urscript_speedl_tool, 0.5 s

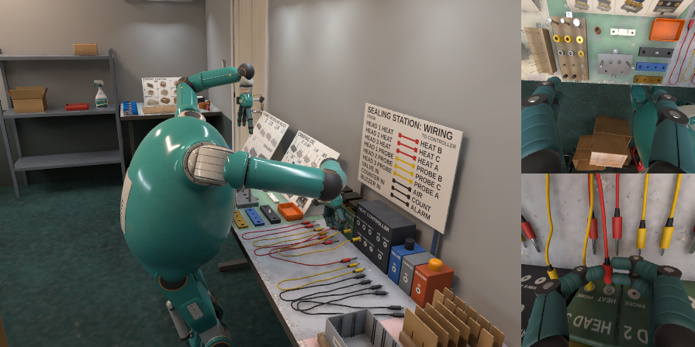R 290 692 1310, 14 97 -18, -31 22 93, 7, tips 0 -13 130, 12 11 131, -12 12 131. L -59 397 1692, 0 100 0, 31 0 -95, 126, tips 0 75 145, 12 -74 147, -12 -74 147. Base. Camera 733, 0 34 94, 100 -1 0

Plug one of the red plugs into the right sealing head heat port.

speedl(in_tool([-0.024, -0.002, 0.002, 0.00, 0.00, 0.00]), a=5) # right
rq_move(255) # right
set_thumb([0.000, 0.000, 0.000]) # right
set_index([0.000, 0.000, 0.000]) # right
set_middle([0.000, 0.000, 0.000]) # right
speedl(in_tool([0.000, 0.000, 0.000, 0.00, 0.00, 0.00]), a=5) # left
rq_move(0) # left
set_thumb([0.000, 0.000, 0.000]) # left
set_index([0.000, 0.000, 0.000]) # left
set_middle([0.000, 0.000, 0.000]) # left
set_base([0.000, 0.000, 0.000])
